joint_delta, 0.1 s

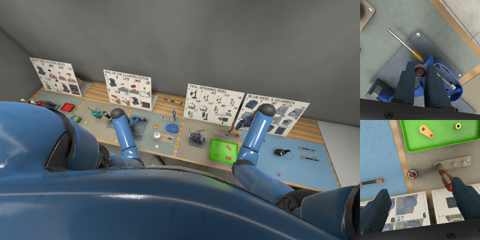R joints 16 16 94 0 -110 -16, 510 -340 204, 0 0 -100, 0 100 0, 94. L joints 38 1 99 0 -100 -4, 368 435 125, 0 -1 -100, -55 84 -1, 19. Torso joints 830. Base. Camera 94 14 936, 47 10 -88, 21 -98 0

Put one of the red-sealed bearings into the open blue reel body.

L534558415495529505495 B500500500
